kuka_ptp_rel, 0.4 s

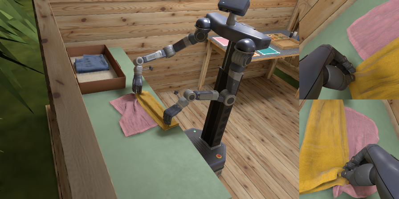R joints 43 51 -65 52 80 -67 -71, 569 -237 54, 0 0 -100, 42 91 0, 0, tips 21 43 124, 22 56 127, 5 39 121, -13 47 122, -27 49 109. L joints 10 11 -23 86 -9 -50 18, 554 143 50, 17 0 -99, -99 -1 -17, 0, tips 13 -38 124, 21 -52 126, 3 -52 127, -12 -47 122, -28 -49 109. Torso joints 664. Base. Camera 1385 1213 1165, -44 -69 -58, -87 48 9

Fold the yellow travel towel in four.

R: PTP_REL {A1 -1.66, A2 0.42, A3 0.60, A4 -2.66, A5 1.02, A6 -0.26, A7 -2.54}
L: PTP_REL {A1 0.04, A2 -0.76, A3 0.09, A4 -1.32, A5 -1.17, A6 3.63, A7 0.82}
